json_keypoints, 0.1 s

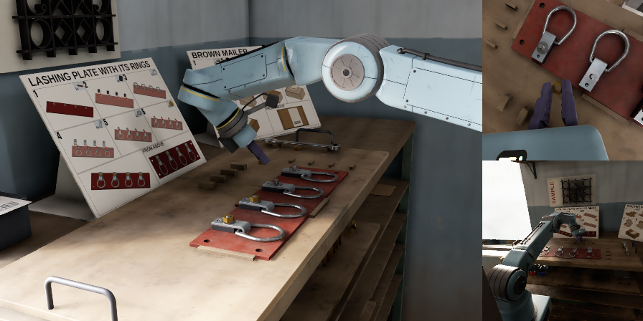R 676 -187 895, -49 -42 -77, -66 75 1, 16. Base. Camera 256 816 1187, 41 -87 -26, -91 -42 -2
{"arm": {"points": [734.1, -136.9, 987.4, 687.5, -200.2, 894.9, 664.0, -173.2, 895.3]}, "base": [0.0, 0.0, 0.000]}

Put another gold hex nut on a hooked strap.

{"arm": {"points": [720.7, -119.3, 987.8, 683.8, -186.8, 895.1, 667.7, -175.1, 895.2]}, "base": [0.1, 0.0, 0.000]}
